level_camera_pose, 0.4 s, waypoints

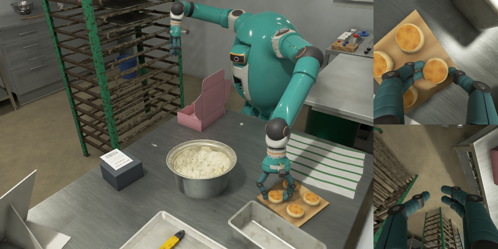R -100 551 1656, -17 98 -7, 39 0 -92, 22, tips 0 -20 145, 12 18 146, -12 18 146. L 271 760 754, 3 97 -25, -100 4 7, 47, tips 0 33 146, 12 -30 147, -12 -33 147. Base. Camera 790, -2 53 85, 100 4 0
R475638664483598493539500408022t500500500i500500500m500500500 L568690439503597475400504507047t500500500i500500500m500500500 B500500500

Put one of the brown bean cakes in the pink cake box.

Rt500500499 L568690439503597475400504507030t500492498i500504499m500506499
